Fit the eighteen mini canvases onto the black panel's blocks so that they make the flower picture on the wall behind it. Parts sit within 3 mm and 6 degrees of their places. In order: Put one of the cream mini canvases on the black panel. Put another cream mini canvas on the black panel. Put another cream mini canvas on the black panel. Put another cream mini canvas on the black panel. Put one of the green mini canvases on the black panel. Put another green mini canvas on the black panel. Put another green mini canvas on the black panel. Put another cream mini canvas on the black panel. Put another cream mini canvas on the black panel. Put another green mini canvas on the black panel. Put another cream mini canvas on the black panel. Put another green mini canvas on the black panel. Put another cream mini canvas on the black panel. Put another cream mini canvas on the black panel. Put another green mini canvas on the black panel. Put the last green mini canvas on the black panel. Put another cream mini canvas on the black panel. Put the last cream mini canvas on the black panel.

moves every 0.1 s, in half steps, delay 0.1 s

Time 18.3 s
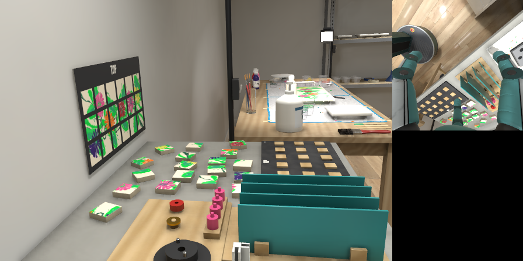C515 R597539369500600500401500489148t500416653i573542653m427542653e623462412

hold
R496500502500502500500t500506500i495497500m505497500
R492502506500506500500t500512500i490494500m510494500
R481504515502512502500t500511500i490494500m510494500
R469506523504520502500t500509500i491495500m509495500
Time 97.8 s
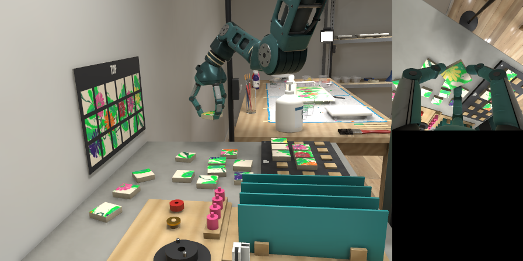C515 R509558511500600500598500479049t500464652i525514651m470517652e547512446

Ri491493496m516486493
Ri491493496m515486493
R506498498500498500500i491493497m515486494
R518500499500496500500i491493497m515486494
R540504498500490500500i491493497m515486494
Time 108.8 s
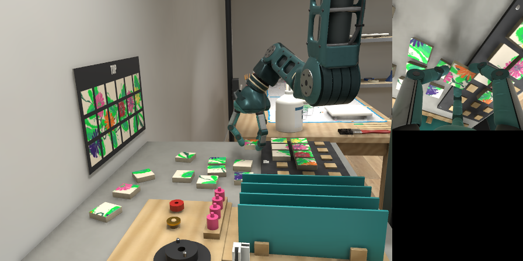C515 R537574476500600501598500482049t500472650i530517652m469518652e560523409

R588502404m517491494
R586508408i483491493m517491494
R580514419i483491493m517491494
R569516435500502498500i483491494m517491494
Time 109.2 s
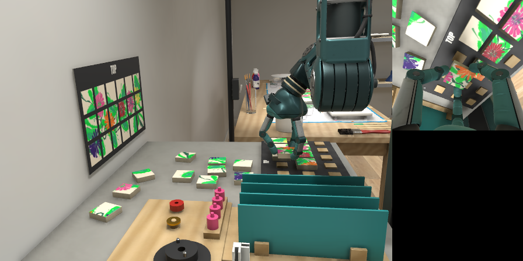C515 R555574455499600501598501482049t500472650i530517652m469518652e557522390

R546514450i483491494m517491494
R526510463i483491494m517491494
R513506481i483491494m517491494
R506504494i483492494m517491494
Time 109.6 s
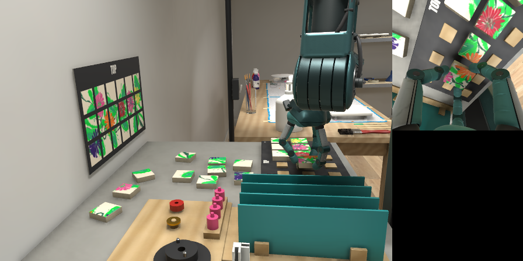C515 R564577445500600501598500481049t500472650i530517652m469518652e549520384

R502504500498500500500i483492494m517491494
Ri483492494m518492494
Ri483492494m518492494
Ri483492494m518492494
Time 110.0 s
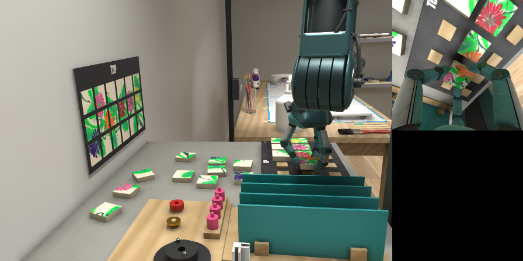C515 R564577445500600500598500481049t500472650i530517652m469518652e548520385

Ri483492494m518492494
R498508498506500500500i483492494m518492494
R498518498512500501500i482492494m518492494
R498520498514502501500i482492494m518492494
R498518498512502499500i483492494m518492494
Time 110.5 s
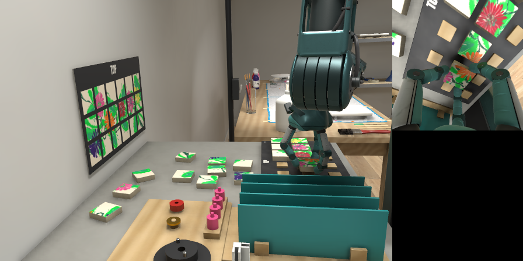C515 R564579445500600504598501481049t500472650i530517652m469518652e547519383

R500514500i483492494m518492494
R500512500502500500500i482492494m518492494
R500508500i482492494m518492494
R500508500i483493494m518492494
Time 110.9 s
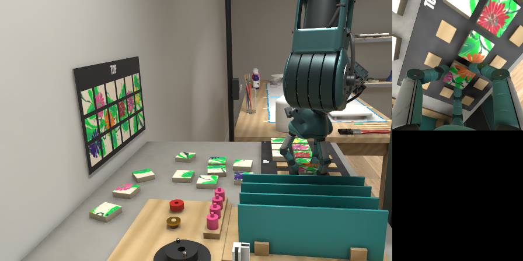C515 R564582445500599510598502480049t500472650i530517652m469518652e544518382

Ri483493494m518492494
Ri483493494m518492494
Ri483493494m518492494
Ri483493494m518492494
Rt500504499i487495496m514494496
Rt500501500i495498499m505498499
R500500500t500499500i501500500m499500500
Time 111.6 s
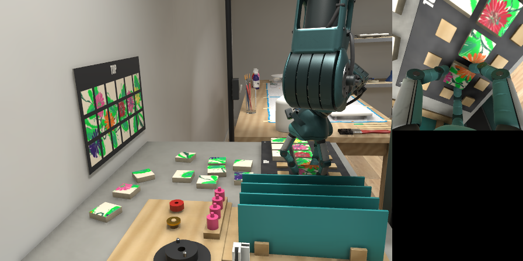C515 R564583445500599510598502480049t500472651i530517652m469518652e544518381

Rt500499500i501501500
R502498502t500498500i502501500m499501500
R502490502t500497500i502501500m498501500
R500480504500498500500t500497500i503502500m498501500
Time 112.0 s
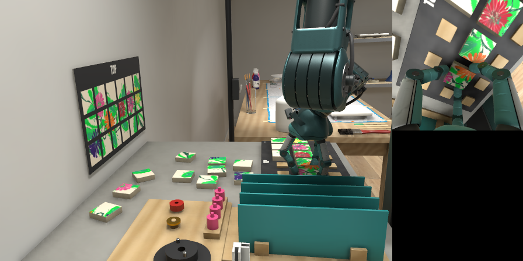C515 R564583445500600510598502480052t500471651i531518652m467519652e544518381

R489468516498494500500i504502500
R477460531498490500500t500498500
R450466548496482500500t500496501i500500501m501499500
R421478559494472498500t500495501
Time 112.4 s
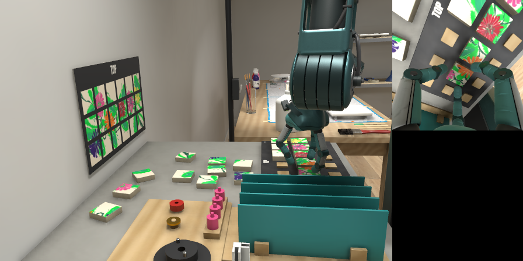C515 R562576448500600509599501484058t500468651i534520652m465520653e548519382

R399494564492464498500t500495501
R389506565492462500500
R395520565492464500500
R409528560494468502500
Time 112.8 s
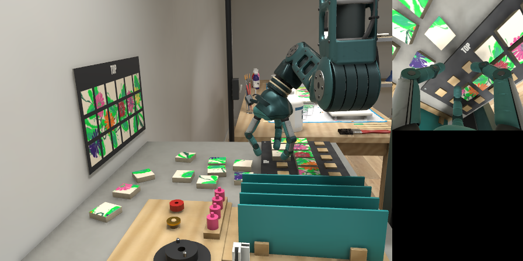C515 R542574461501600504600499508061t500462652i533519653m466520653e561522395

R436526545496476502500
R461518528498486502500
R483510511498494502500
R496504504500498502500
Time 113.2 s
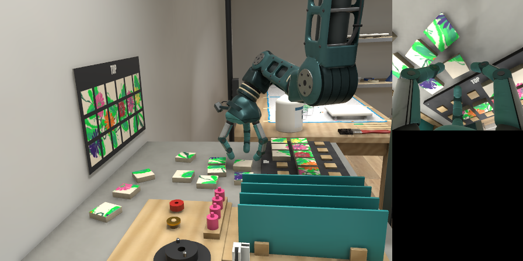C515 R528579471501600500597499525061t500462652i533519653m466520653e559523411

R502502500
hold
hold
hold
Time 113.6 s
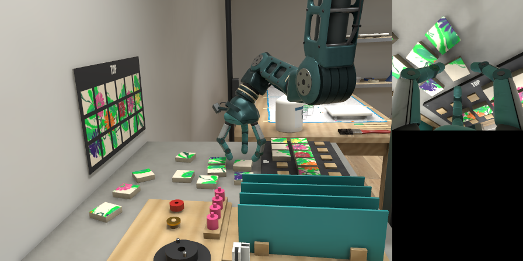C515 R527580472500600500596500526061t500462652i533519653m466520653e559523412

R500510500t500497501i502501500m499501500
R502522500
R502526500t500498500
R500524500
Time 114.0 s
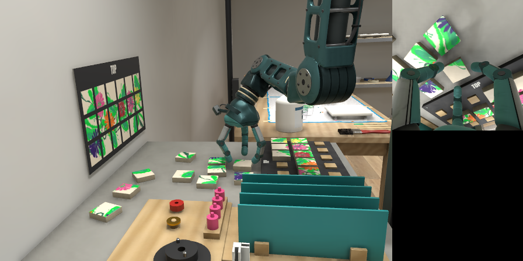C515 R527582472500600500597500526063t500460653i534520653m465520653e559523412

R500518500
R500512500
hold
hold
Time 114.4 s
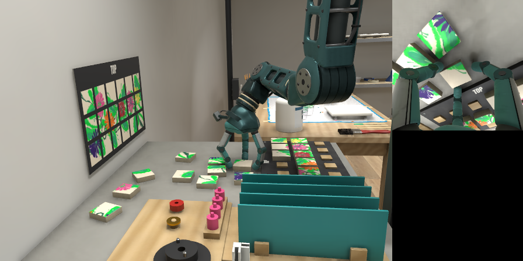C515 R527586472500600500597500526064t500459652i535520653m465520653e559523412

hold
Rt500505500i495497500m504497500
hold
Rt500505500i495497500m504497500
Rt500501500i499499500m501499500
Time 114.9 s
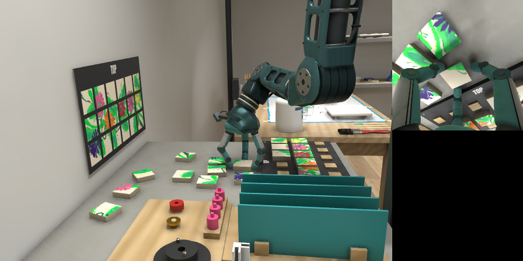C515 R527586472500600500597500526058t500462652i532518653m467519653e559523412

Rt500505499i494496498m507496498
Rt500510497i488493495m514492495
Rt500514496i484491494m518490494
Ri489494496
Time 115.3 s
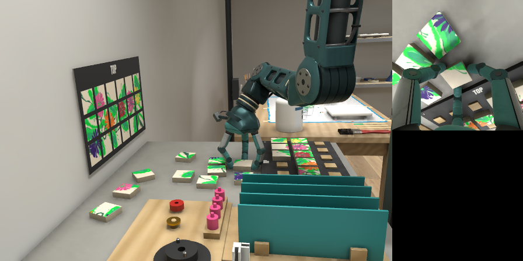C515 R527586472500600500597500526051t500464652i525515651m469518652e559523412

R500494500
R500484500i491495497
R502470498500494500500
R504456498500484500500
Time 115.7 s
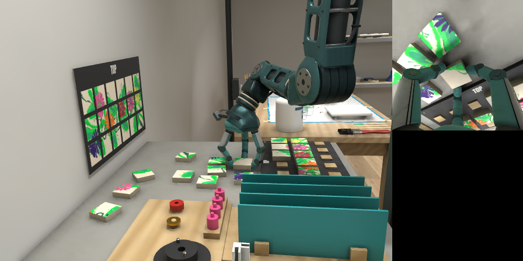C515 R527585472500600500596500526049t500464652i524514650m470518652e559523412

R508454496502470500500
R514462495504452500500
R520472493518440501500
R525478489538440504500m515490494
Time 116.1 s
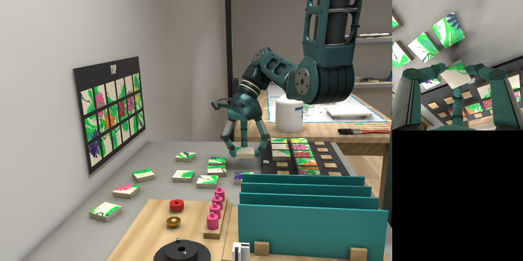C515 R529576471500600502588499547049t500464652i524514651m470518652e559523414

R527482483552438502500t500513496m515490494
R527482483556432492500m515490495
R525484485553422482500m515490495
R522488491545416472500m515489495
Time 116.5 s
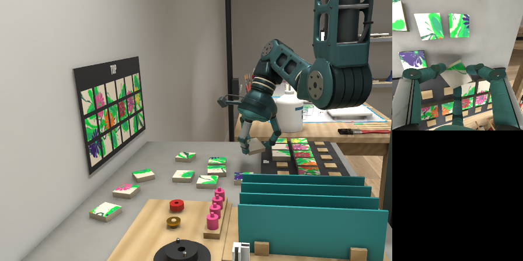C515 R534572469492594534558477578049t500464652i524514651m470518652e562523400

R520492495538412466500m515489494
R518494499530410461500m515489494
R518498499522408457500m515489494
R518500497516408453500i492494497m515489494
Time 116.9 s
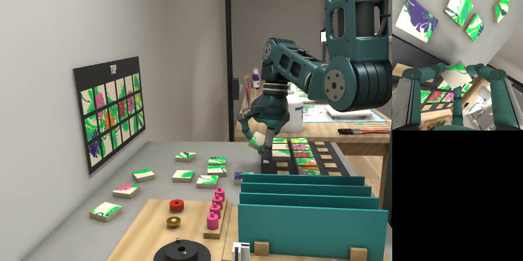C515 R539569468484584552494446584049t500464652i524514651m470518652e565522390

R518502493506410452500m515489494
R520506491498412450500i492494497m515489494
R522510491488412449500i492494497m514488494
R522512493480414449500i492494497m514488495
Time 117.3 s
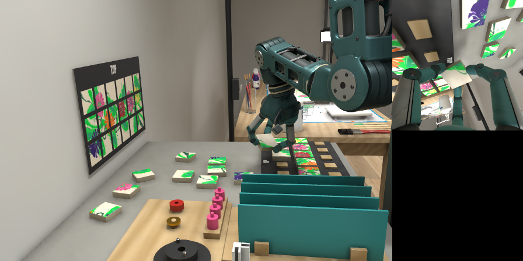C515 R543570467480587544427457553049t500464652i524514651m470518652e567522390

R522514495470422455500i492494497m514488495
R522518495462432460500i492494497m514488495
R522518495461438468500i492494497m514488494
R520516495471442479500i492494497m514488494
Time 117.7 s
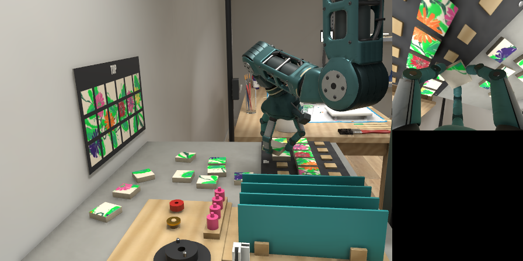C515 R548573464493598516401492506049t500464652i524514651m470518652e565523398

R518514495482452489500i492494497m514488494
R512510495494464496500i492494497m514488494
R506506494500478500500i492494497m514488494
R502504496i492494497m514487495
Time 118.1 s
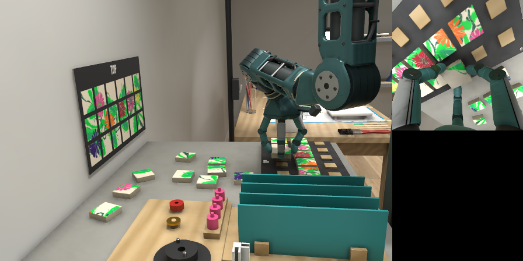C515 R552576463501600500404500471049t500464652i524514651m470518652e564523399

Ri492494497m514487495
R500502502i492494497m514487494
Ri492494497m514487494
Ri492494497m514487494
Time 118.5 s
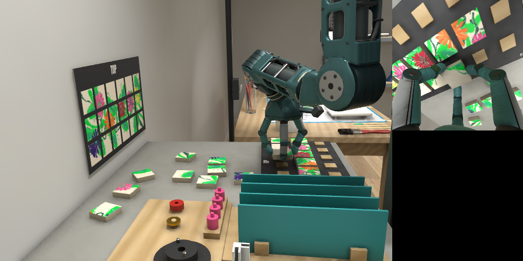C515 R552577463500600500406500467049t500464652i524514651m470518652e565523398

Ri492494497m514487494
R498504500500500498500i492494497m514487494
R496514500498500492500i492494497m514487494
R494520500499500488500i492494497m514487494
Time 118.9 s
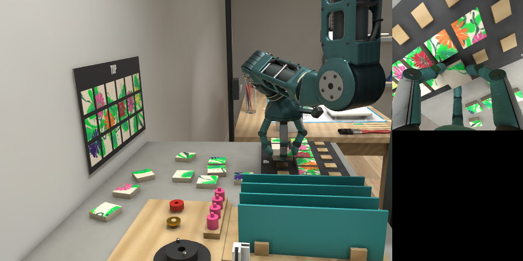C515 R552578463501600500405501467049t500464652i524514651m470518652e565523398

R496520500499500488500i493494497m514487494
R498516498500500492500i493494497m514487494
R498512498500500496500i493494497m514486494
R500510498t500514496i493494497m514486494
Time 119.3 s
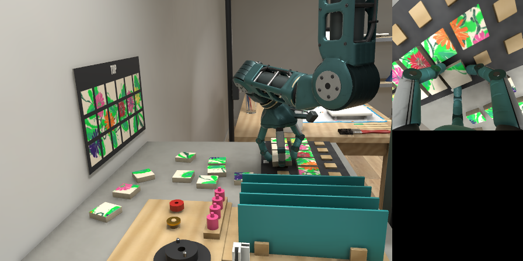C515 R552582463509600500406508467049t500464652i524514651m470518652e564523400

R500506500i493494497m514486494
Ri493494497m514486494
R500502500t500513496i493494497m514486494
Ri493495497m514486494
Ri493495497m514486494
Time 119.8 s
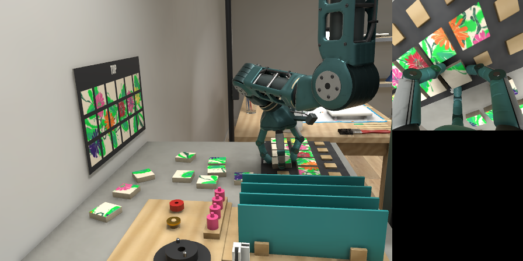C515 R552583463509600499406508467049t500465652i524514651m470518652e564523401

Ri493495497m514486494
Rt500506498i497497498m507493497
R500500500t500501500i499500500m501500500
R498500500t500499500i501500500m499500500
Rt500498500i501501500m499501500
R500494502t500498500i502501500m499501500
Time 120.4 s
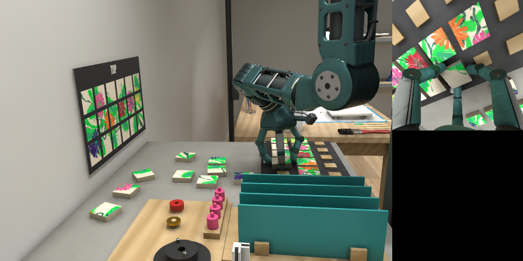C515 R551583462509600499406509467052t500464652i525514651m468518652e564523401

R500486502t500497500i502501500m499501500
R494474504500498500500
R482464509500494500500t500499500
R457464520498484502500t500501500i505503501
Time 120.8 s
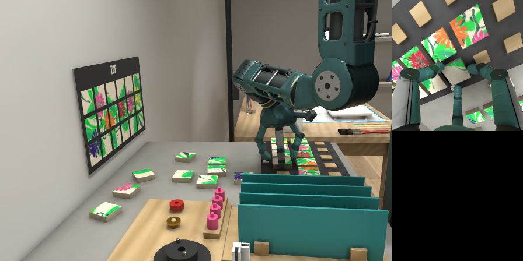C515 R551580463509600499406508467056t500461652i527516651m467519652e564523401

R430472533498474504500
R406482546498464504500i505503501
R390492553496458504500
R379498557496454506500
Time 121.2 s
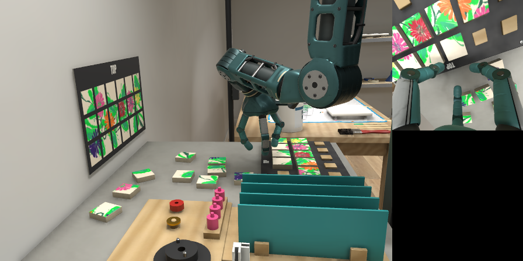C515 R538574470508600500413506450059t500462652i531518652m467519652e558523409

R377500557498454506500
R377502557500452506500
R379508559500452508500
R385516555500456508500
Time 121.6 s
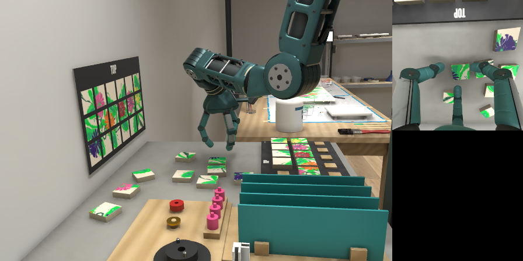C515 R512574482505600499435503424060t500462652i533519652m467519652e544520422

R396524549500462506500
R418526538500470506500
R447522526502478504500
R473514513502488504500
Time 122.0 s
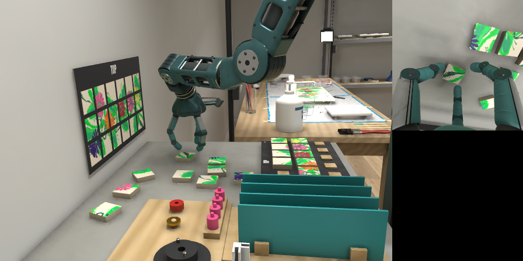C515 R490578493501600499459499409060t500462652i533519652m467519652e530513433

R492506504
R500502502
hold
hold
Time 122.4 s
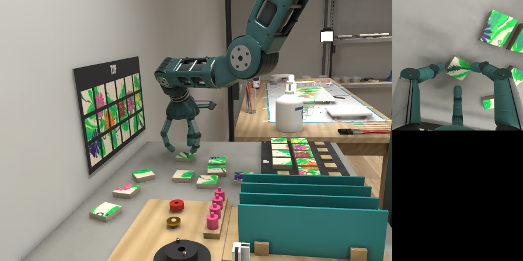C515 R486580494500600500464499407060t500462652i533519652m467519652e528511435

hold
hold
R502510498t500498500i503502500m498501500
R504520498500500498500
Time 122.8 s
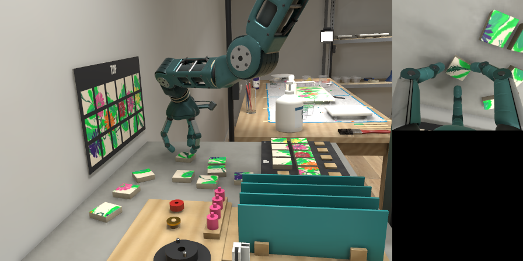C515 R486580495500600500464500407060t500462652i533519652m467519652e528511435

R502526500
R500524502
R500518500
R500512500
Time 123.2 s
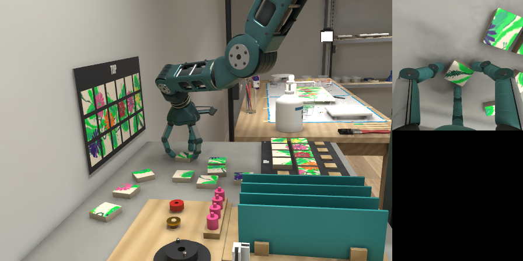C515 R486585495501600500464500407065t500460652i536521652m465520652e527511436

hold
hold
hold
Rt500504500i496498500m504497500
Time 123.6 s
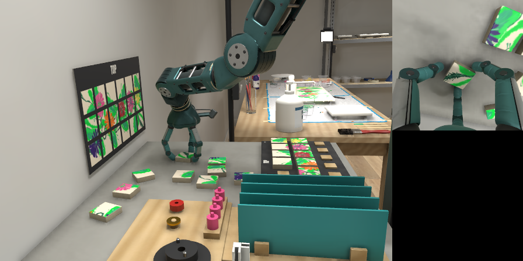C515 R486586495501600500464500407065t500460652i536521652m465520652e527510436

hold
Rt500504500m504497500
Rt500504500i496498500m504497500
Rt500499500i499500500m501499500
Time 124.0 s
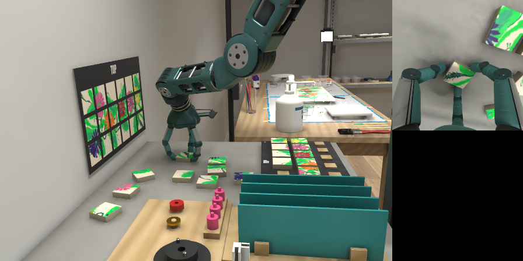C515 R486586495501600500464500407057t500464652i533519652m468518653e527510436

Rt500503499i495497499m506497498
Rt500507498i489494497m511493496
Rt500512496i483490494m517490493
hold
Rt500506498
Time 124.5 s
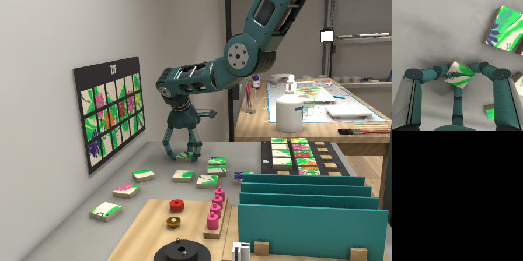C515 R486586495501600500464500407051t500471650i532518652m470517652e527510436

R500494500i483490494
R500486500
R506474500502502500500m516491494
R516460501502506500500t500505499
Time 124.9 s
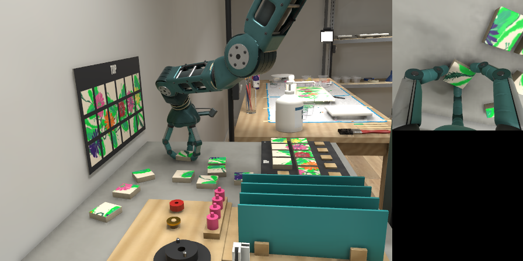C515 R486585495500600500464500407050t500471650i532518652m470517652e527511436

R538456504500514500500
R564458505498524500500i483491494
R592470508500534500500i483491494
R612482511500542500500i483491494
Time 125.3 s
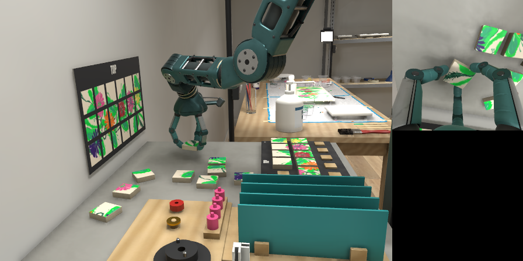C515 R494576495500600500455500411050t500471650i532518652m470517652e533514433

R624492511500546500500i483491494
R626494512500548498500i483491494m516492494
R626496510500548498500i483491494m517492494
R626498512500548498500i483491494m517492494
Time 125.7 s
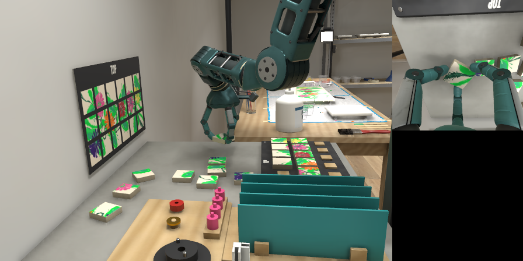C515 R519574497500600501428500430050t500471650i532518652m470517652e544518430

R626498512500548498500i483491494m517492494
R626500512500548498500i483492494m517492494
R626500512500548500500i483492494m517492494
R628500512500548500500i483492494m517492494
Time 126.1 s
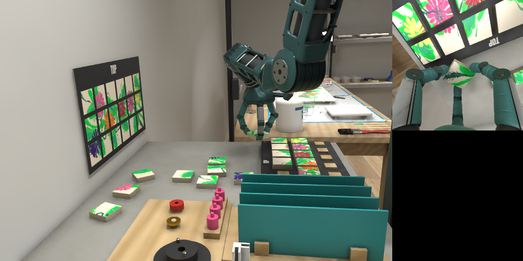C515 R546573499500600501408500460050t500471650i532518652m470517652e552519430

R626500512500548498500i483492494m517492494
R626504512500548498500i483492494m517492494
R618508511500544498500i483492494m517492494
R604512511500538498500i483492494m517492494
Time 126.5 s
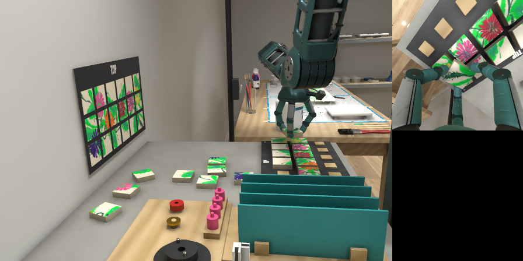C515 R574574501499600500400499495050t500471650i531518652m470517652e559518434

R578512507500530498500i483492494m517492494
R550508504500520498500i483492494m517492494
R526504503500510498500i483492494m517492494
R510504500i483492494m517492494
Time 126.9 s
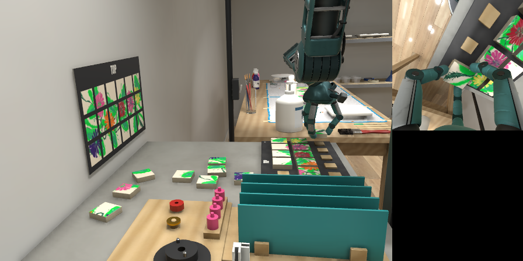C515 R591576503500600500402500518050t500471650i531518652m470517652e565516440

Ri483492494m517493494
Ri482493494m517493494
Ri482493494m517493494
Ri482493494m517493494
Ri482493494m517493494
R500506500i482493494m517493494
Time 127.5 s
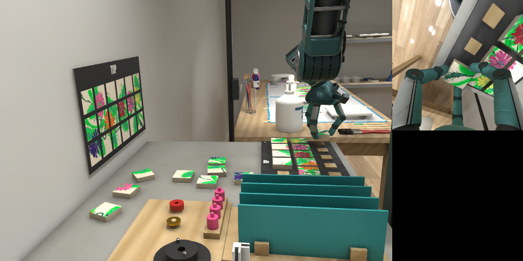C515 R593577503500600500402500519050t500471650i531518652m470517652e566516441

R500516502500500502500i482493494m517493494
R500522502498498504500i482493494m517493494
R500522502i482493494m517493494
R500520502i482493494m517493494
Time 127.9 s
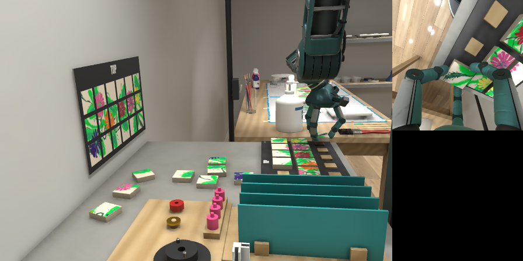C515 R592579503499600500402499518050t500471650i531518652m470517652e566515441

R500516502i482493494m517493494
R500510500i482493494m518493494
R500506498i482493494m518493494
R500506498i482493494m518493494
